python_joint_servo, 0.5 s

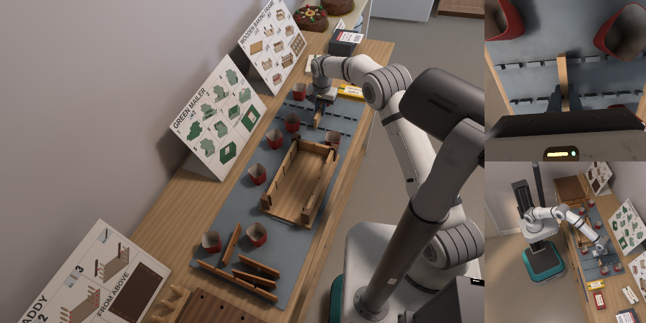R joints -31 51 70 0 58 45, 635 352 58, 0 0 -100, 23 97 1, 12. Torso joints 512. Base. Camera -346 291 1033, 56 26 -79, 23 -96 -15
arm.servo_j([-0.548, 0.898, 1.219, 0.003, 1.018, 0.777])
arm.gripper.move(0.012)
torso.move(0.512)
base.move(0.000, 0.000, 0.000)

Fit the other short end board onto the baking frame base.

arm.servo_j([-0.557, 0.792, 1.172, -0.001, 1.177, 0.766])
arm.gripper.move(0.000)
